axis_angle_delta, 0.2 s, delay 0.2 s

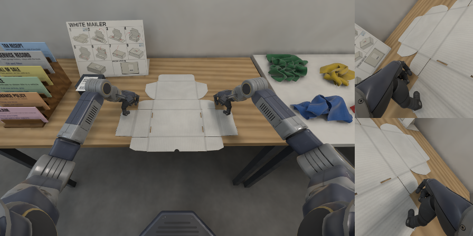R 621 -218 799, -6 0 -100, 91 41 -6, 31, tips 16 15 108, 16 79 109, 6 43 74, -10 40 66, -21 39 60. L 618 224 799, -7 1 -100, -92 39 6, 31, tips 15 -15 108, 16 -79 108, 6 -43 74, -10 -40 66, -21 -39 59. Base. Head 0 52. Camera 109 0 1376, 62 0 -79, 0 -100 0

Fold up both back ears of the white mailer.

right position: 3.8 1.9 0.4; rotation: 0.17 -0.24 0.95 23.6; gripper: 3.1; thumb: 0.0 0.0 0.0; index: 0.0 -0.1 0.0; middle: 0.0 0.0 0.0; ring: 0.0 0.0 0.0; little: 0.0 0.0 0.0
left position: 3.8 -1.8 0.4; rotation: -0.17 -0.24 -0.96 23.7; gripper: 3.2; thumb: 0.0 0.0 0.0; index: -0.1 0.0 0.0; middle: 0.0 0.0 0.0; ring: 0.0 0.0 0.1; little: 0.1 0.0 0.0
base: 0.0 0.0 0.0
